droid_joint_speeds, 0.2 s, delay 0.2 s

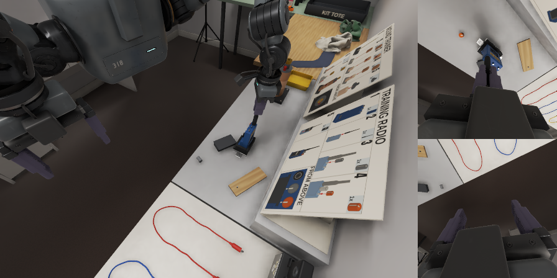R joints -17 140 37 112 -78 47 142, 410 -307 385, 0 0 -100, 0 -100 0, 94. L joints 128 30 -130 104 -63 27 -158, 499 198 208, 0 -1 -100, 68 -73 0, 9. Torso joints 499. Base. Camera 717 -268 673, -43 43 -80, 71 71 0

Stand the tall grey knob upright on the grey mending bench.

[0.00, 0.00, 0.00, 0.00, 0.00, 0.00, 0.00, 0.00, 0.00, 0.00, 0.00, 0.00, 0.00, 0.00, 0.00, 0.74, 0.000, 0.000, 0.000, 0.00]
